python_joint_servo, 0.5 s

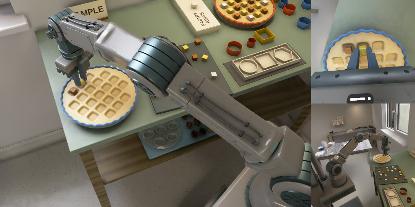R joints -20 59 -27 58 25 68 -14, 727 93 53, 0 1 -100, 17 -99 0, 17. Torso joints 455. Camera 107 407 829, 40 -43 -81, -73 -68 1
arm.servo_j([-0.349, 1.024, -0.465, 1.010, 0.432, 1.188, -0.242])
arm.gripper.move(0.017)
torso.move(0.455)

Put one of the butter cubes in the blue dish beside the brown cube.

arm.servo_j([-0.348, 1.031, -0.462, 1.016, 0.433, 1.174, -0.244])
arm.gripper.move(0.027)
